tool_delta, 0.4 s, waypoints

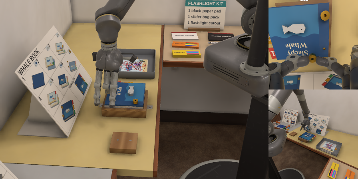R -97 710 1174, 0 100 0, -21 0 -98, 14, tips 0 -21 158, 30 105 172, 0 16 160, -30 95 176. Base. Camera 804, -1 52 85, 100 1 0

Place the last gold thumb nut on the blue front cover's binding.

R502538500500500487486t500504498i500504497m500494498r500500500 B500500500
